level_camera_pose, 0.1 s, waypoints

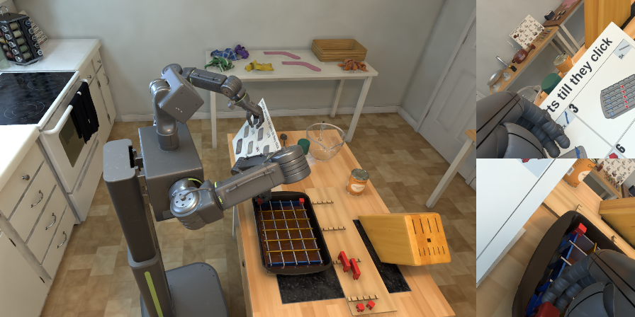R 118 924 839, -8 100 0, 100 8 2, 13, tips 12 26 104, 20 52 105, 5 52 105, -8 36 47, -18 35 43. L 93 722 1087, 6 100 -1, -99 6 11, 9, tips 13 -29 104, 20 -50 106, 5 -50 105, -8 -33 55, -18 -33 50. Base. Camera 1894, 2 64 77, 100 -3 0
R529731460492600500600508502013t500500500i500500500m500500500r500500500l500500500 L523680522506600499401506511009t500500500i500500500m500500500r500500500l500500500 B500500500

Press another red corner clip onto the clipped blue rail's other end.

R530731460492600500600508503000t502518494i498490497m499491496l501499501 L523680522506600498401506510009t500501500i501500500l500500499
